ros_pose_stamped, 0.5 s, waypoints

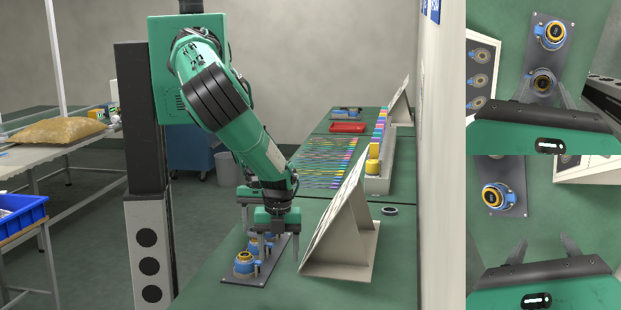R 262 -378 110, -1 0 -100, 99 -11 -1, 71. L 213 -163 91, -6 -23 -97, -97 26 0, 54. Base. Camera 195 -1530 684, -3 96 -26, 100 2 -5
right_pose: {position: {x: 0.2616, y: -0.3783, z: 0.1104}, orientation: {x: -0.744, y: -0.668, z: 0.002, w: 0.004}}
right_gripper: {position: 0.0705}
left_pose: {position: {x: 0.2131, y: -0.1634, z: 0.0914}, orientation: {x: 0.604, y: -0.788, z: 0.075, w: 0.094}}
left_gripper: {position: 0.0544}
base: {forward: 0.0000, left: 0.0000, turn_left: 0.000}

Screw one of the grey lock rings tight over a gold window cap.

right_pose: {position: {x: 0.2616, y: -0.3789, z: 0.1101}, orientation: {x: -0.744, y: -0.668, z: 0.002, w: 0.004}}
left_pose: {position: {x: 0.2138, y: -0.1591, z: 0.0699}, orientation: {x: 0.604, y: -0.788, z: 0.074, w: 0.093}}
left_gripper: {position: 0.0445}
base: {forward: 0.0001, left: -0.0001, turn_left: 0.000}
